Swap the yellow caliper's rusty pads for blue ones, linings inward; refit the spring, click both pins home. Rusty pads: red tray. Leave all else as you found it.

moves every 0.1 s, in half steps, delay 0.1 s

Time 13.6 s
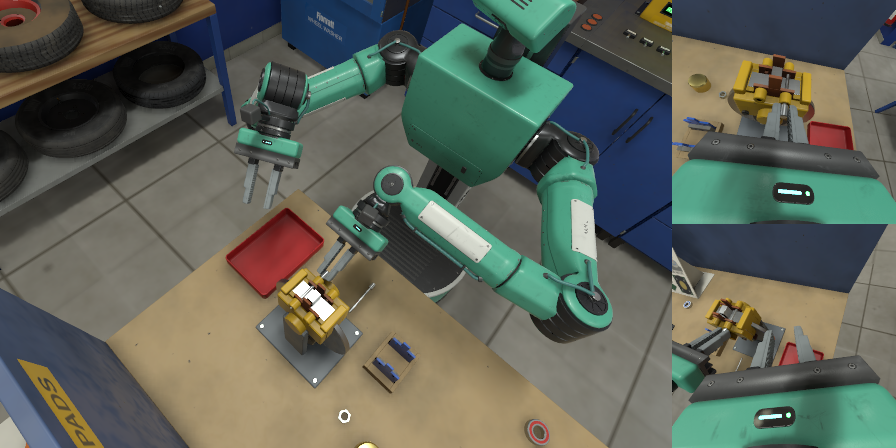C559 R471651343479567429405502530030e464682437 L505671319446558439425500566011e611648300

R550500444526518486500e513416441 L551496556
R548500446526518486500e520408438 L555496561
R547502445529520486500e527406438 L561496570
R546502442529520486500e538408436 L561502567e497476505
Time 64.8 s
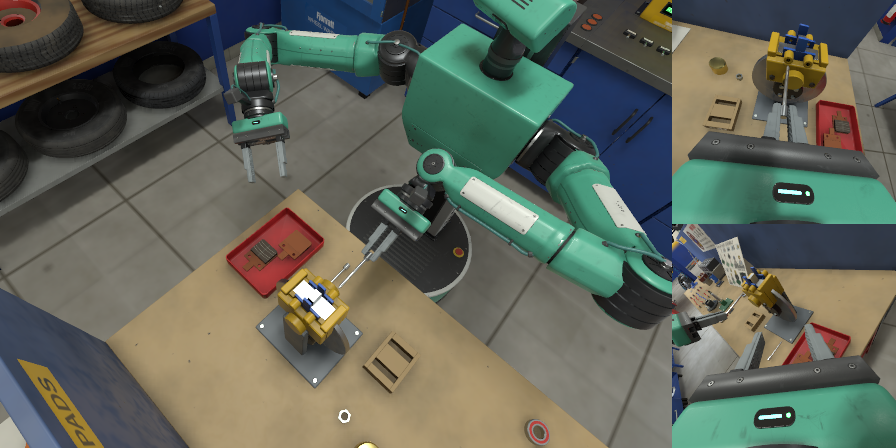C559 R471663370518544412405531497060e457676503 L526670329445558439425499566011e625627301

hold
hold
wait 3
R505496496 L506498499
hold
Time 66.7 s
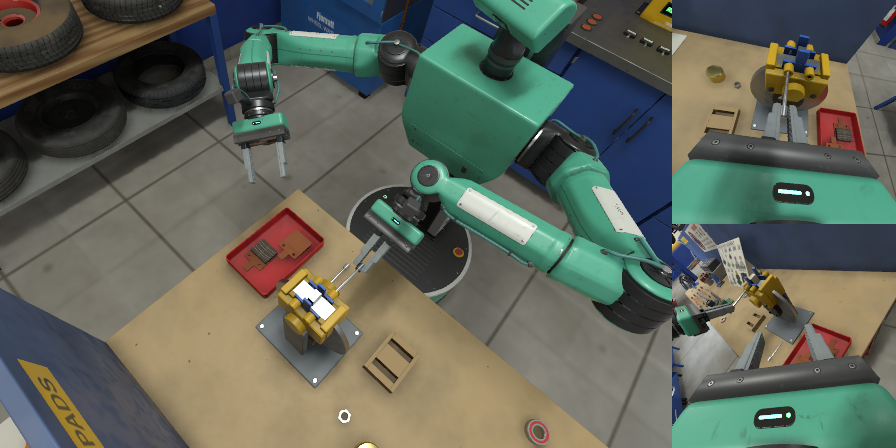C559 R472663370518544412405531496060e457676502 L520671321444556439426499567011e626629300

L477498473499500502500
L475498469
L471498464
L466502458
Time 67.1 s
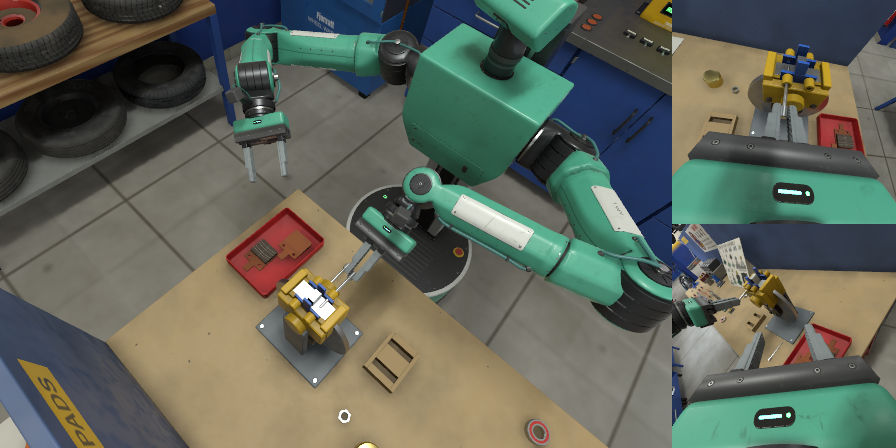C559 R472662370518544412405531496060e457676502 L516670317444557440426499568011e624630300

L469502460
L473500465
L478500468e492502502
L483500474
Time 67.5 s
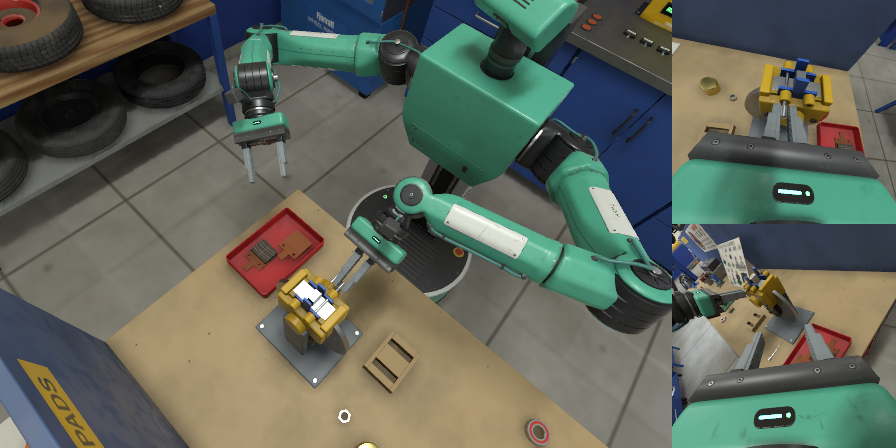C559 R472662370518544412405531496060e457676502 L511670311444556439426499568011e623631300

L487502479
L486502478
hold
hold
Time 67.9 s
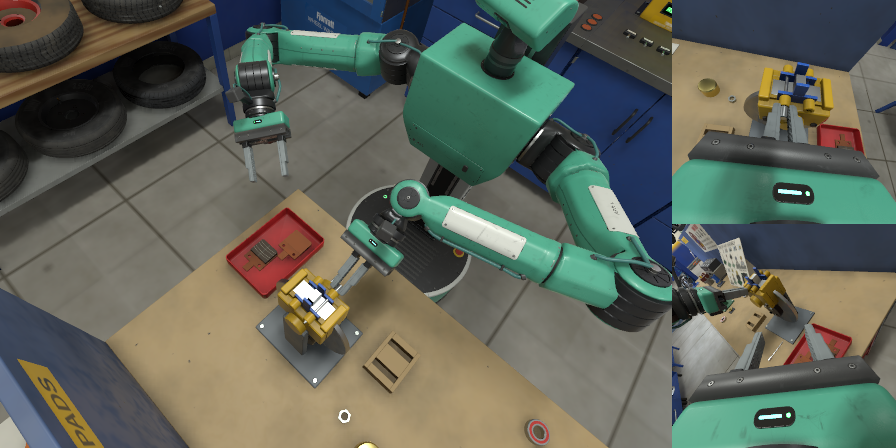C559 R472662370518544412405531496060e457676502 L511670311444557440426499568011e622631300

hold
L496500488
L502500494
L506500499
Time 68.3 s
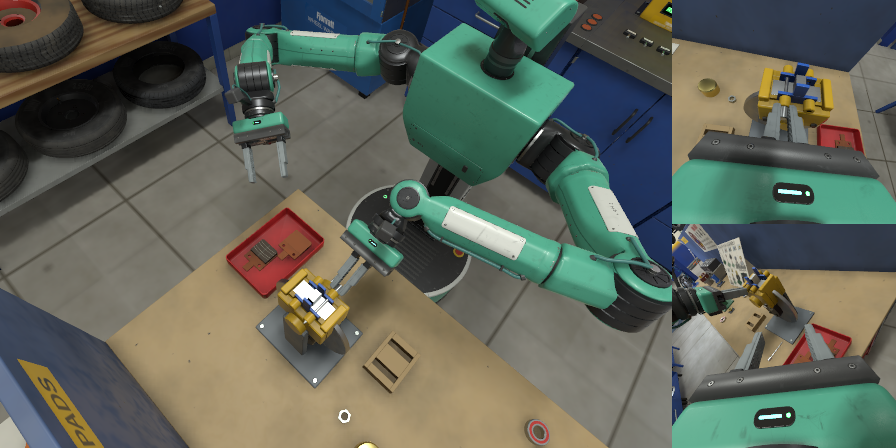C559 R471663370518544412405531496060e457676502 L511670310444556439426499567011e623631300

L506500502497500501521
hold
hold
hold
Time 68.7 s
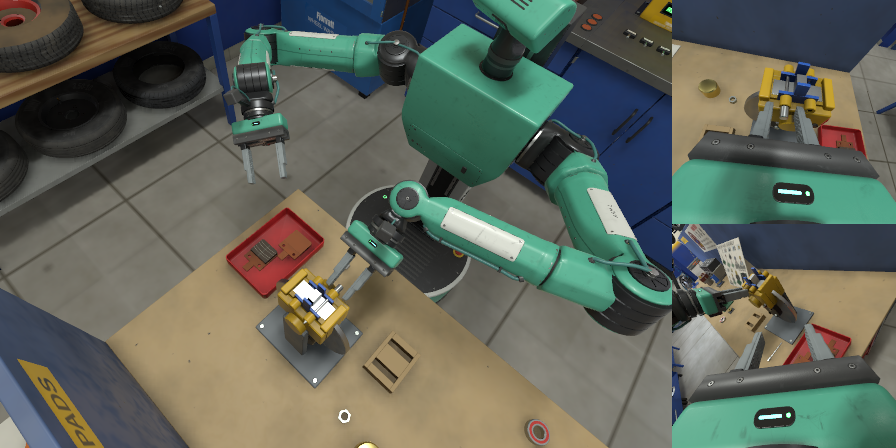C559 R471663370518544412405531496060e457676502 L511671310444556439426500567032e623631300

L506496502
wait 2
L502498501
hold
L505498503
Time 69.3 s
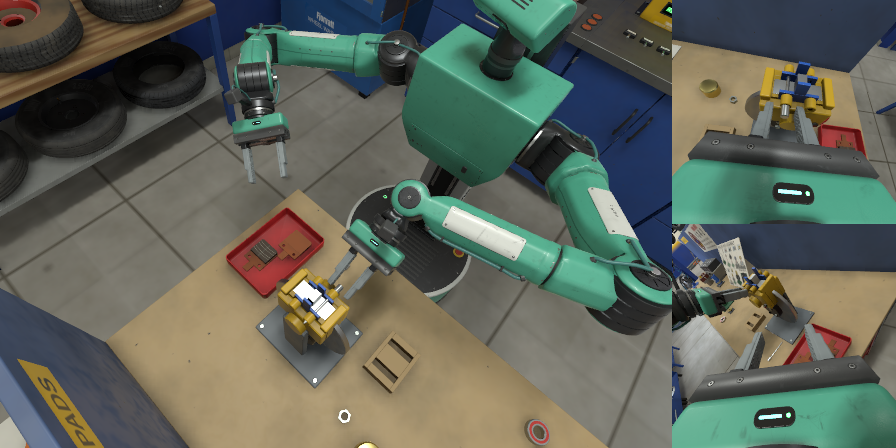C559 R472663370518544412405531496060e457676502 L511670311444556439426500567032e623631300

L515498513
L527498528
L546500550501498498500e506488502
L559506566e506486502
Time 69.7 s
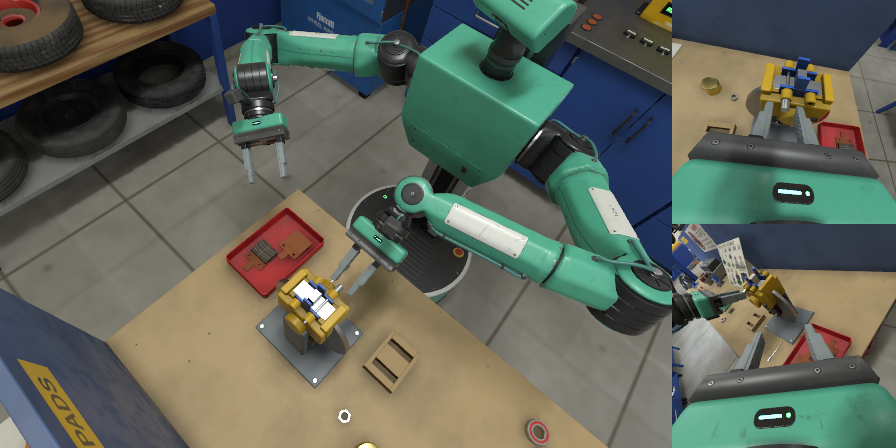C559 R472663370518544412405531496060e457676502 L515670315444556439426500567032e624629300

L558526575502498497500e492498502
L546548574e472512503
L528572567e455526503
L513586557503500499500e443542505
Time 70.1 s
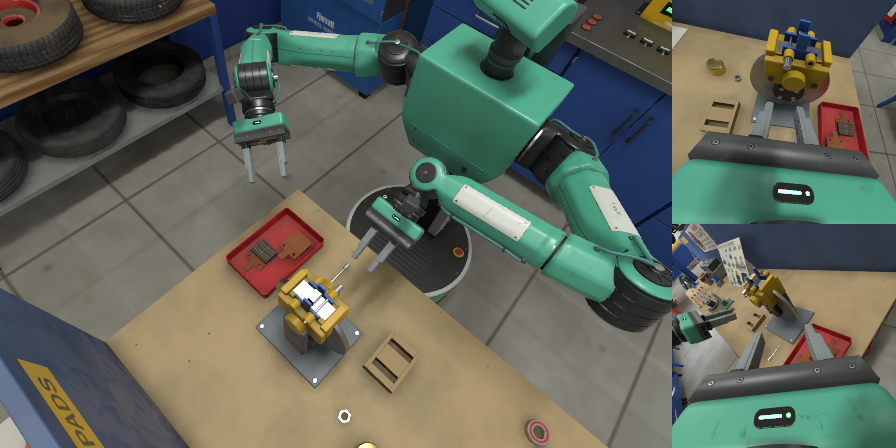C559 R472662370518544412405531496060e457676502 L525678330445557439425500567032e619631301

L504592551504500498500e441548506
L503592550e435552511
L504590548501500498500e439554512
L504590548e438560516
